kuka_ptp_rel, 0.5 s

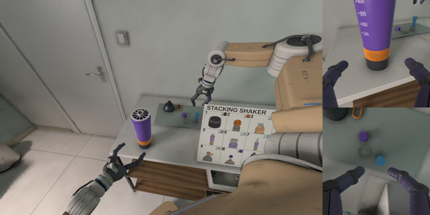R joints 132 60 -139 88 -72 13 -131, 410 -528 173, 15 -6 -99, -44 -90 -1, 41, tips 0 -29 146, 0 28 147. L joints 15 14 -49 101 -14 -20 111, 398 -79 86, 53 -82 -24, -84 -54 0, 103, tips 0 60 147, 0 -60 147. Torso joints 515. Base. Head -33 39. Camera 92 -49 576, 65 -42 -63, -54 -84 0

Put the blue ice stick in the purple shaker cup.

R: PTP_REL {A1 -5.35, A2 2.91, A3 5.91, A4 -2.00, A5 -1.51, A6 -3.80, A7 -2.55}
R: GRIP(40.4)
L: PTP_REL {A1 -0.06, A2 -0.01, A3 -0.04, A4 -0.20, A5 0.08, A6 0.21, A7 -0.11}
L: GRIP(103.5)
SET_torso({t1 1.1})
